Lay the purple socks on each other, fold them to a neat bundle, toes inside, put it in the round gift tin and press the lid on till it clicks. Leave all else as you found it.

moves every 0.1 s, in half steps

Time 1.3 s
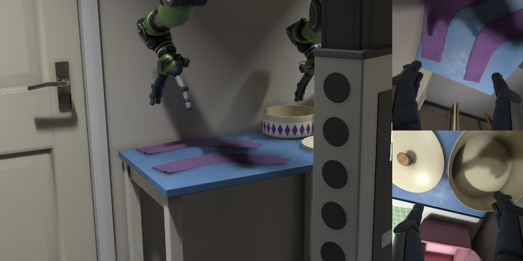C514 R599605753500600500430500571126t500425646i512574647m488574647e594530681 L479593699500600500570500429126t500575645i512426647m488426647e494507635

R499498497t500501500i500499500m500499500 L500498496t500499500i500501500m500501500
R496496498507504503500t500509500i500491500m500491500 L493496491500490500500t500491500i500509500m500509500
R489494500520512509500t500512500i500488500m500488500 L479492482500474500500t500488500i500512500m500512500
R483490499531522513500t500511500i500489500m500489500 L467490475500460500500t500489500i500511500m500511500
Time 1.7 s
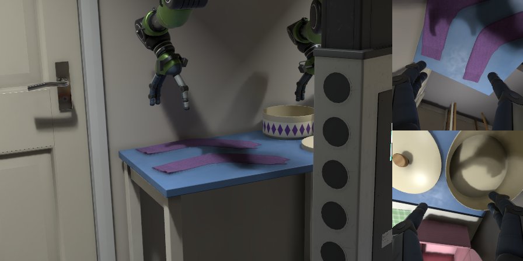C514 R599605754498600505432495573111t500435646i512563647m488563647e594531680 L477593698500600500575500434112t500565646i512436647m488436647e494508634

R477488497539528517500t500510499i500490499m500490499 L459488469500452500500t500489500i500511500m500511500
R471486492538532518500t500511500i500489500m500489500 L457486468502448501500t500489500i500511500m500511500
R464486487535534519500t500511500i500489500m500489500 L455488468500448500500t500489500i500511500m500511500
R458486482528538521500t500512500i500488500m500488500 L456488470500448500500t500489500i500511500m500511500
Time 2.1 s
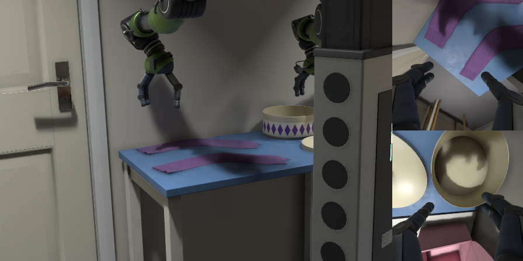C514 R594603753491596526447473581086t500448646i512551647m488551647e595534669 L470591693500600500590500457087t500553646i512449647m488449647e492514626

R451486477524542521500t500511500i500489500m500489500 L456488470500448500500t500489500i500511500m500511500
R443484471518544519500t500511500i500489500m500489500 L456488470500448500500t500489500i500511500m500511500
R437482464513548516500t500511500i500488500m500488500 L456488470502448501500t500489500i500511500m500511500
R433482458505548513500t500512500i500488500m500488500 L457488468502448501500t500489500i500512500m500512500
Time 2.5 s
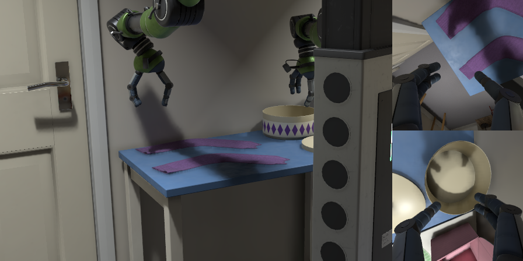C514 R585601750490592538471461587059t500461646i512537647m488537647e595536659 L463589689500600500599500485061t500539646i512462647m488462647e490518620

R432482456499550513500t500512500i500488500m500488500 L457488468502448501500t500488500i500512500m500512500
R431484453495550511500t500512500i500488500m500488500 L457488468500448500500t500488500i500512500m500512500
R431484453493552510500t500504499i500496499m500496499 L456488470500448500500t500488500i500512500m500512500
R433486454492552509500t500514496i500489497m500489497 L456488470500448500500t500492498i500507499m500507499
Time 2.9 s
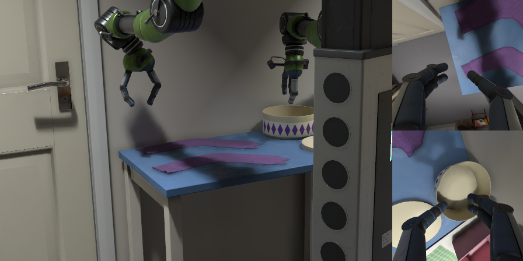C514 R574598743496592538499462592037t500472645i512526646m488526646e595536654 L456588685500600500599500513033t500525646i512475647m488475647e489521613

R432486456490552509500t500504499i500497499m500497499 L458488471500448500500t500496500i500504500m500504500
R436486457488550508500t500512497i500491498m500491498 L456488470500448500500t500493498i500506499m500506499
R436486457487550510500t500497502i500501502m500501502 L458488471500448500500t500486496i500511497m500511497
R439486461487550510500t500504499i500497500m500497500 L458488471500448500500t500496499i500503499m500503499
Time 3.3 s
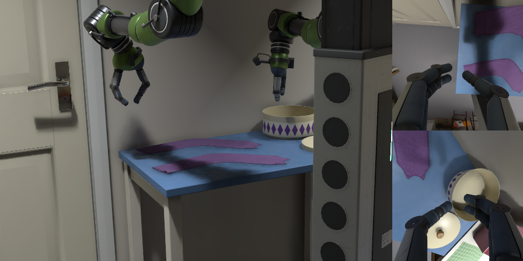C514 R563596736502594533526468591023t500480644i512521646m488521646e595536652 L449586681500600500591500541014t500515643i512484645m488484645e488524607

R440486463487550510500t500495502i500503501m500503501 L456488470502448501500t500505502i500497501m500497501
R442486467489550511500 L458488471502448501500t500508503
R444486469489550511500 L456488470502448501500
R445486470490550513500 L466490477500458500500i500499500m500499500
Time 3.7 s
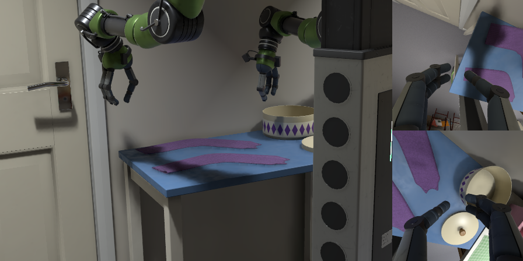C514 R554594731505596526552475582028t500477645i512522646m488522646e595536652 L442584676500600500576500565025t500521646i512479647m488479647e488526602

R445486472490550513500 L478492484500472500500
R445484472490550513500t500499500
R445482472489550511500
R444482469489550511500
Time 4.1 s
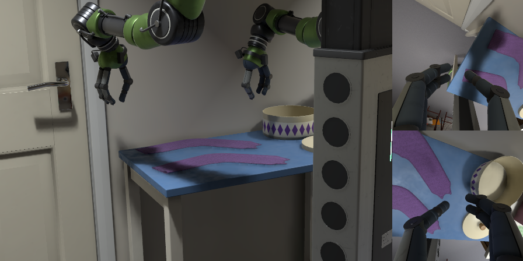C514 R545592727505598519573483566029t500476645i512523646m488523646e595536651 L440584675500600500570500571025t500522646i512479646m488479646e489527601

R442482468490552509500
R441480466490552509500
R439480465491552507500
R440478463491550507500
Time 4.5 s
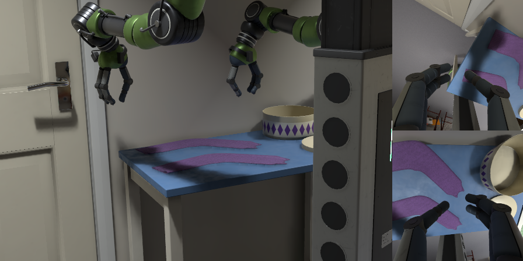C514 R535589722506599512590489543029t500476645i512523646m488523646e595536650 L440584675500600500570500571025t500522646i512479646m488479646e489527601

R440480463491550507500
R440480463491552507500
R439482465491552507500
R439484465491552507500
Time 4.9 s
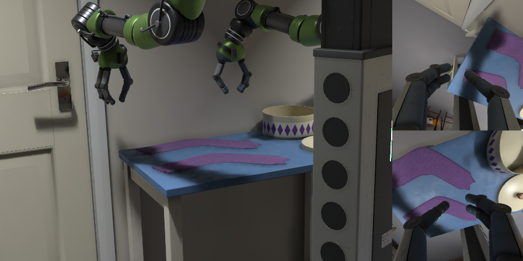C514 R526586716506600505598494517029t500476645i512523646m488523646e595536650 L440584675500600500570500571025t500522646i512479646m488479646e489527601

R440484468492552508500
R441484470494552508500
R443484471495552511500
R454488476496542509500
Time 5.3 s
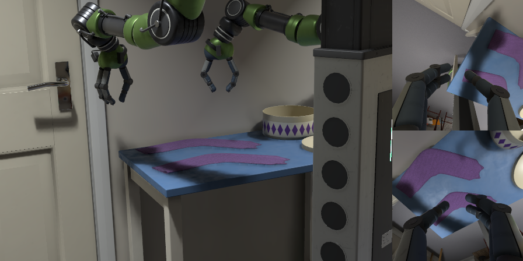C514 R516584712502600501599498489029t500476645i512523646m488523646e595536650 L440584675500600500570500571025t500522646i512479646m488479646e489527601

hold
hold
R497498497
hold
hold
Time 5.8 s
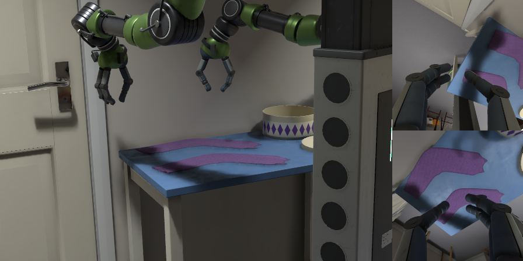C514 R513584710500600500598500481029t500476645i512523646m488523646e595536650 L440584675500600500570500571025t500522646i512479646m488479646e489527601

hold
hold
R503498497 L502498496
hold
hold
L503498497
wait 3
B500500498
B500500488
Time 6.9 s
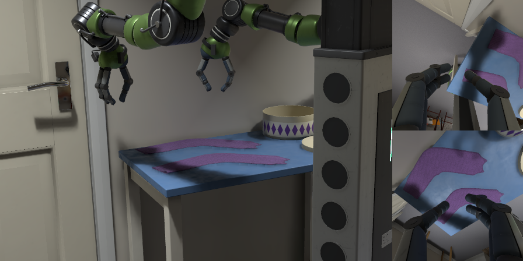C514 R514584710500600500598500481029t500476645i512523646m488523646e595536649 L441584675500600500570500571025t500522646i512479646m488479646e489527600

B500500470
B500500452
B500500441
B500500441
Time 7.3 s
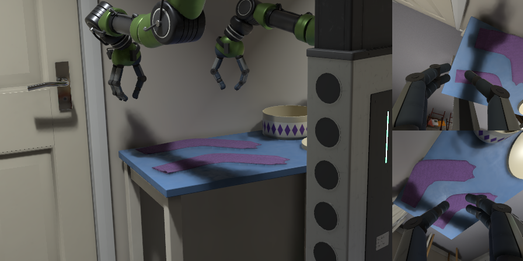C514 R527584716500600500595500470029t500476645i512523646m488523646e601536646 L451584690500600500578500562025t500522646i512479646m488479646e490527610

B500500449
B500500465
B500500484
hold
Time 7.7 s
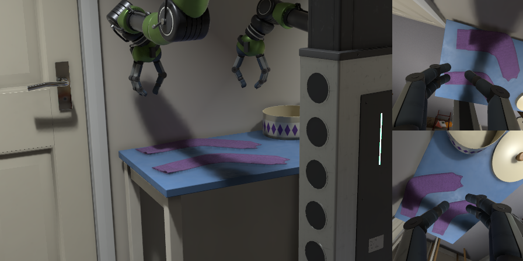C514 R541584720500600500591500460029t500476645i512523646m488523646e607536643 L462583703500600500585500553025t500522646i512479646m488479646e492527619

hold
hold
hold
hold
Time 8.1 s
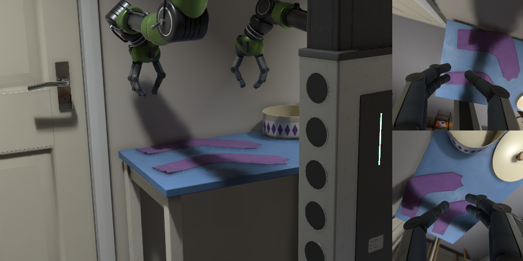C514 R540584720500600500592500460029t500476645i512523646m488523646e607536643 L461584702500600500584500554025t500522646i512479646m488479646e492527619

R503500499 L503500499
R501508498e499508502 L501508498e499508502
R501522498e499522502 L501522498e499522502
R501540498e499540502 L501538498e499538502
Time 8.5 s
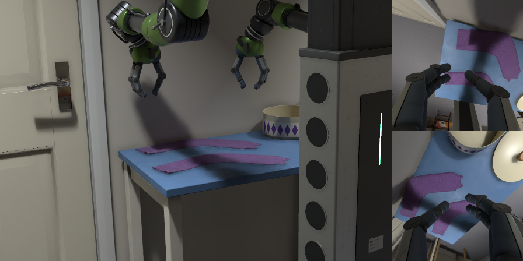C514 R541585720500600500592500460029t500476645i512523646m488523646e607537643 L462585702500600500584500554025t500522646i512479646m488479646e492528619

R501556498e499550502 L501556498e499550502
R501564498e499556502 L501564498e499554502
R501564498e499556502 L501566498e499556502
R501560498e499556502 L501560498e499556502
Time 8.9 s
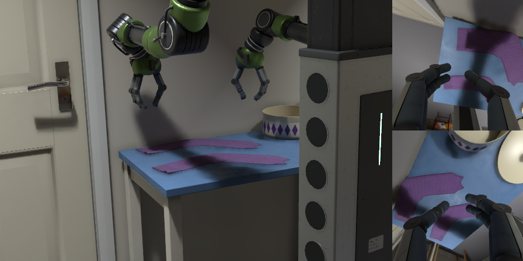C514 R541594720500600500592500460029t500476645i512523646m488523646e607546643 L462594702500600500584500554025t500522646i512479646m488479646e492536619

R501556498e499556502 L501554498e499556502
R501556498e499556502 L501554498e499556502
R501554498e499556502 L501552498e499556502
R501554498e499556502 L501554498e499556502
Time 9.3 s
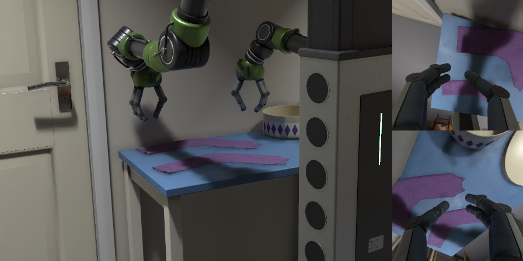C514 R541604720500600500592500460029t500476645i512523646m488523646e607555643 L462603702500600500584500554025t500522646i512479646m488479646e492545619

R501554498e499556502 L501554498e499556502
R501552498e499556502 L501552498e499556502
R501542498e498556504 L501542498e499556502
R501526498e498542504 L501526498e499540502
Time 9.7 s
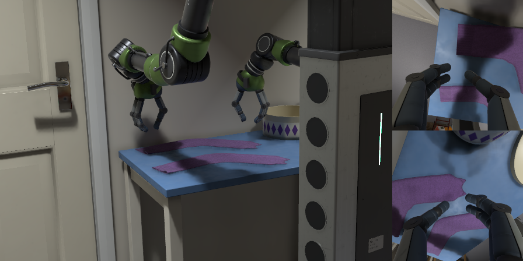C514 R541612720500600500592500460029t500476645i512523646m488523646e607563643 L462612702500600500584500554025t500522646i512479646m488479646e492554619

hold
hold
hold
hold
R502528501501500503500 L496524515501500498500
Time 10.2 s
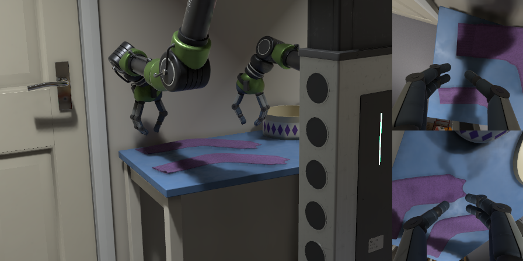C514 R541613720500600500592500460029t500476645i512523646m488523646e607566643 L462613702500600500584500554025t500522646i512479646m488479646e492557619

R501552503502500505500 L488548534502498496500
R504574502502500505500 L482568547504498495500
R501576503503500508500 L480572548504498495500
R502570501 L484568537504498495500
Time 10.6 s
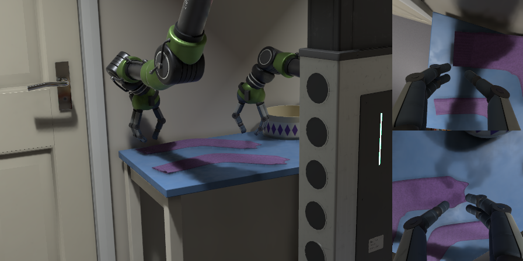C514 R541623721498600501592502460029t500476645i512523646m488523646e607566642 L459622708502600501584497554025t500522646i512479646m488479646e488553625

R503558499 L490558524
R503544499 L495548511
R503534499 L498536504
R501520498 L500524500
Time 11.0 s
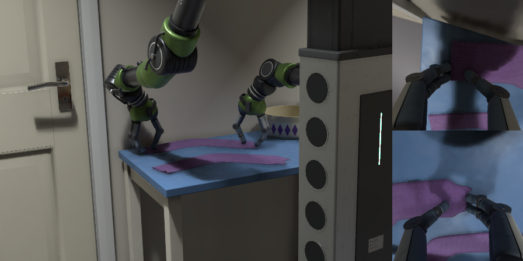C514 R541631721496600501591504460029t500476645i512523646m488523646e607566642 L458631711504600502584496555025t500522646i512479646m488479646e484548631

hold
Rm500501501
Ri500501501
Rm500501502 Lt500501500i500499501m500499501
Rm500502502
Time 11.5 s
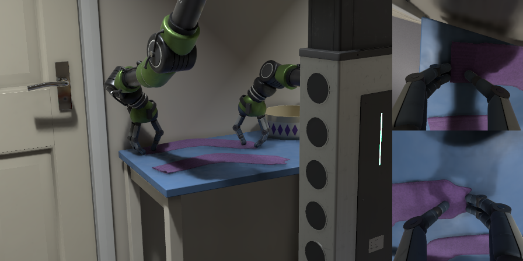C514 R541631721496600502591504460029t500476645i512523646m488522646e607566642 L458632712504600503584495555025t500522645i512480646m488480646e484547632

R498506499t500505500i500496500m500497501 L504506500t500495500i500504501m500504501
R495508502501500503500 L509506504501500498500
R490508502i500495500m500496501 L511506505502500496500i500505500m500505500
R490508502t500505500i500496500m500497501 L513508506502500494500t500495500i500505500m500505500
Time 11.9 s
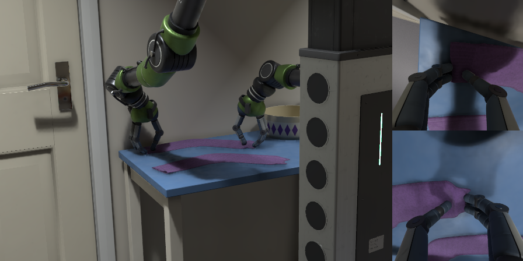C514 R540631721495600502591505460021t500481645i512519646m488519646e607566642 L458631712504600503583495555017t500517645i512483647m488483647e484547632

R490506502503500503500t500504500i500496500m500497501 L512508503504500495500t500495500i500505500m500505500
R492506503502500505500t500504500i500496500m500497501 L512506503505502493500t500495500i500505500m500505500
R493506501502500505500t500504500i500496500m500497501 L511506500505502493500t500495500i500505500m500504500
R493506501501500507500t500504500i500496500m500497501 L511506500503500493500t500495500i500504500m500504500
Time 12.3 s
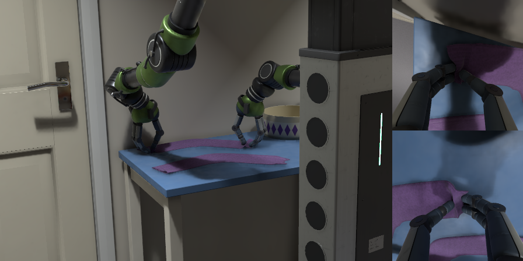C514 R538632722493600503591507460011t500486645i512515646m488514645e607566643 L460632713507600505584491554005t500511645i512488646m488488646e483547632

R495506502503500508500t500504500i500496500m500497501 L509506499503500493500t500496500i500504500m500504500
R496506500t500504500m500498501 Lt500496500i500504500
R497506501504500506500t500504500i500497500m500498501 Lt500496501i500504501m500504501
R498506499t500504500i500497501m500498501 L503506497t500496500i500504500
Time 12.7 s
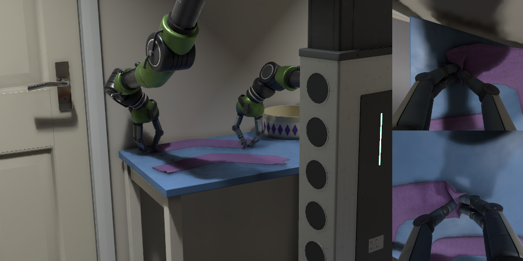C514 R537632722490599504591511460002t500491645i512511646m488509645e607566642 L460631714510599507583488554000t500507646i512492647m488491647e483547632

Rt500504500i500497501m500498501 L503500497t500499500i500505500m500504500
Rt500504500i500497500m500498501 L503486497t500500499i500506499m500506499
R501498498t500504500i500496500m500497501 L504468495i500506499
R502486496t500503500i500496500m500497501 L504446495i500507499m500506499
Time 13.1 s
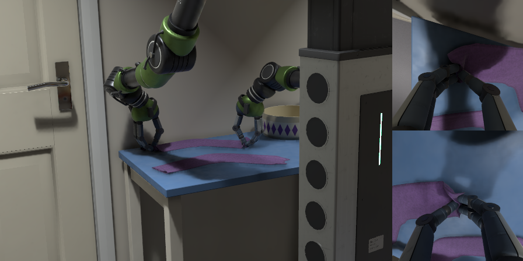C514 R537631722489599505591512460000t500493646i512508647m488507646e607566642 L460629713510599507583488554000t500509646i512495647m488494647e484548631

R502468494t500499500i500495500m500496501 L506428487i500503499m500504499
R503448493t500500499i500495500m500495500 L510416476t500487494i500508496m500508496
R506428487i500494499m500493499 L515412465t500477488i500516491m500515492
R509414478t500503499i500498499m500498499 L517418460t500471482i500521487m500521488
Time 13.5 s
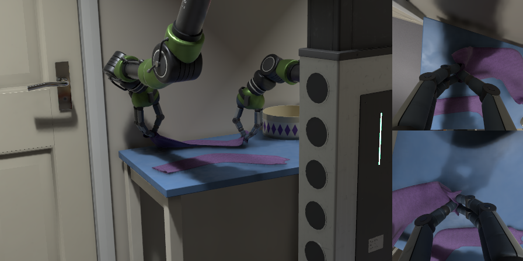C514 R538624721489599505591512460000t500490646i512505647m488504648e608566640 L462616710510599507583488554000t500508646i512496647m488496646e487553625

R513412469t500513494i500492495m500491495 L516438463t500472483i500521488
R517420461t500523488i500485492m500484491 L510464476
R515440465t500529482i500479488m500478487 L506484487m500520489
R510464476t500528483
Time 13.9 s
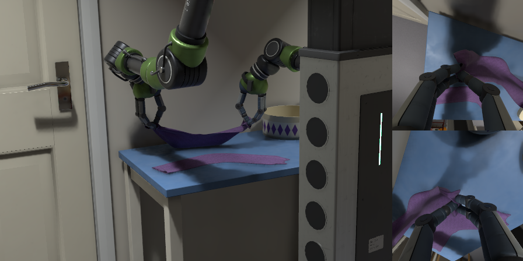C514 R540612716489599505591512460000t500492645i512504646m488504647e611566636 L463610706510599507583488554000t500507645i512496646m488496646e490556620

Rm500479488
Ri500480489
hold
hold
R514498478500498500500 L514498473500498500500
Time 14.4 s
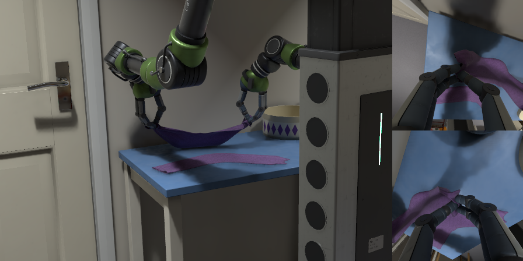C514 R540610715489599505591512460000t500492645i512504646m488504647e612566635 L463610706510599506583488554000t500507645i512496646m488496646e490556620

R526498459500496500500 L527498446500496500500
R538500438500494500500 L542500418500492500500
R544500428500492500500 L547498405500492500500
R545504419500492500500 L550504398500492500500
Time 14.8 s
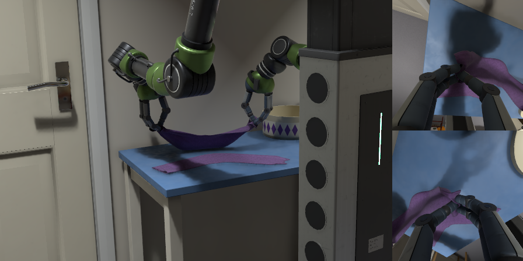C514 R545610708489599505592512463000t500492645i512504646m488504647e617565628 L468610697510599507582488557000t500507645i512496646m488496646e496561610

R542512418500492500500 L546512398500492500500
R535526413 L537526398
R528540410 L530540400
R522552407 L522552403
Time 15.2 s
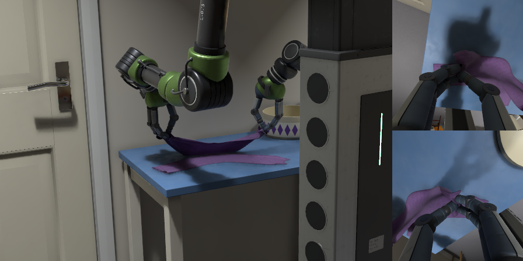C514 R551614694489599504593512466000t500492645i512504646m488504647e626561618 L474614681509599507580488559000t500507645i512496646m488496646e505565596

R518560408 L518560408
R515560419 L515560419
R513558434 L511558433
R509552454 L510552452
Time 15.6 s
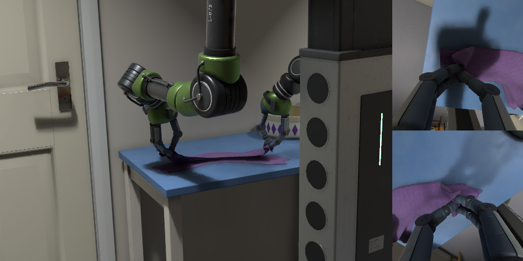C514 R553623681489599504593512466000t500492645i512504646m488504647e636557613 L477623667509599507579488560000t500507645i512496646m488496646e512566586

R506546470 L504546469
R503532484 L502532486
hold
L502506496
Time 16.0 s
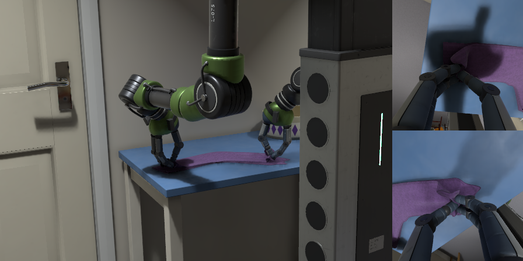C514 R554629678489599504593512466000t500492645i512504646m488504647e639556613 L477629664509599507579488560000t500507645i512496646m488496646e513566584

hold
hold
hold
Rt500523486i500484491m500483490 Lt500477486i500517490m500516490
Rt500506495i500500498m500499497 Lt500494495i500501497m500501497
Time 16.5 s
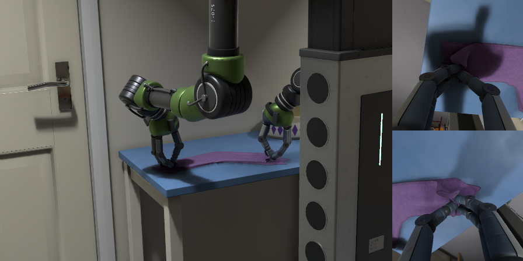C514 R554629677489599504593512466000t500492645i512504646m488505646e639556613 L478629663509599507579488560000t500507645i512496646m488496646e513566583

Rt500485500i500519501m500519500 Lt500514500i500482500m500482500
Rt500477501i500525501m500525501 Lt500522501i500479501m500478501
Rt500475502i500526501m500525501 Lt500524501i500475501m500475501
Rt500486500i500514500m500514500 Lt500513501i500486501m500487501
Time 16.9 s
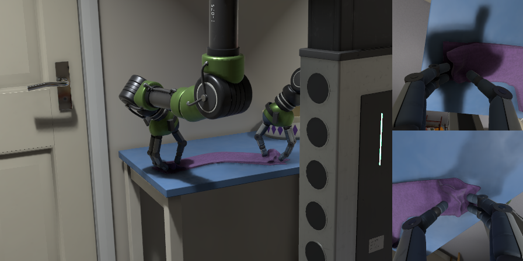C514 R554629677489599504593512466040t500471646i512528647m488528647e639556613 L478629663509599507579488560037t500528645i512474647m488474646e513566583

Rt500495500i500505500m500505500 Lt500504500i500494500m500495500
hold
R505500498499500497500t500501500 L495500502499500502500t500499500
R517504496498500495500 L484500506
R521508496498500495500 L476502509498500504500
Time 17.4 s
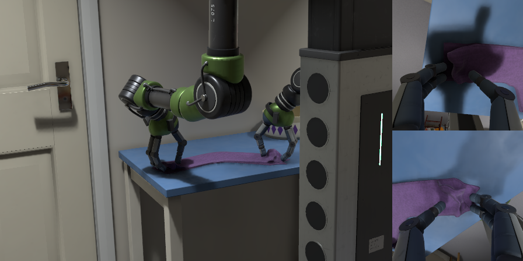C514 R554629677490599504593511466044t500469646i512530647m488530647e639556613 L477629664509599507580489560041t500529646i512472647m488472646e513566584

R519516497498500495500 L476506509497500503500
R510518498 L482512506
L490516502
L497516501
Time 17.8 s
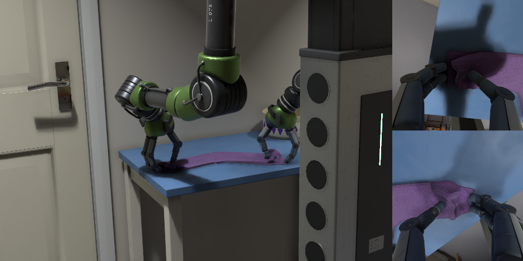C514 R556631677492600503594508466044t500469645i512530646m488530646e639556612 L474631665508600505580491560041t500529646i512472647m488472646e511566587

L500510500
hold
Li500500501
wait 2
R495506502501500503500t500505500i500496500m500496500 L505506504503500499500t500495500i500504501m500504501
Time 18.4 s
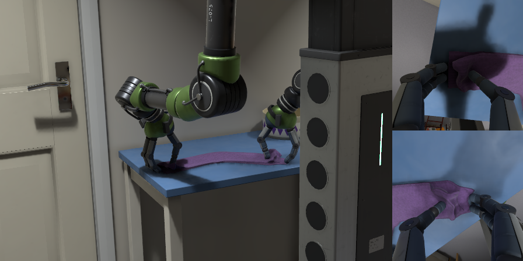C514 R557631677493600503594508466043t500469645i512529646m488529646e638556613 L473631665507600505580491560040t500529646i512472646m488472646e511566587

R492506503502500505500 L508506508504500495500
R489506504t500505500 L511506509t500495500
R489506504501500507500t500505500i500496500m500496500 L510508507505500493500t500495500i500505500m500505500
R489506504501500507500t500505500i500496501m500496501 L510508507505500493500t500495500i500505500m500505500
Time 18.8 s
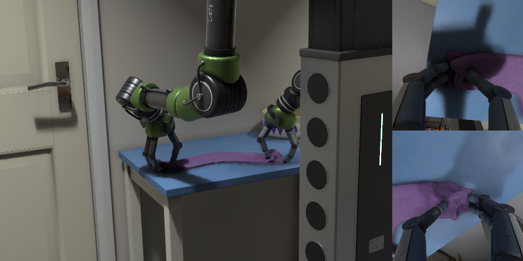C514 R555631677491600503593510466035t500474645i512527646m488527646e638557613 L474631666508599507579490560031t500524645i512475647m488475647e511566587

R489506504503500508500t500505500 L509508504506500492500t500495500i500505500m500505500
R490508502503500508500t500505500i500496501m500496501 L509508504506500492500t500495500i500505500m500505500
R490508502503500508500t500505500i500495500m500495500 L509508504506500492500t500495500i500505500m500504500
R492508503502500510500t500505500i500495500m500495500 L509508504506500492500t500495500i500504500m500504500
